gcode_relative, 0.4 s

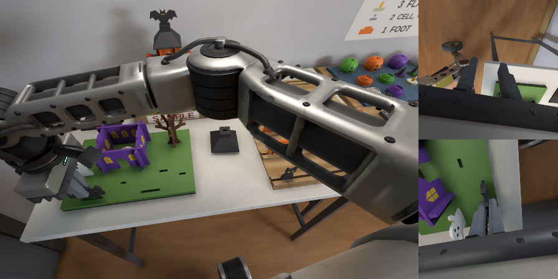R 361 181 60, 0 0 -100, -99 15 0, 5. L 331 401 167, 0 0 -100, 97 -26 0, 34. Base. Head -17 50. Camera 114 -22 437, 61 -19 -77, -29 -96 0

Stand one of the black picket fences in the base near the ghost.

T1 G91 G1 X0.4 Y-0.6 Z-9.8 A0.0 B0.0 C0.0 S0.0
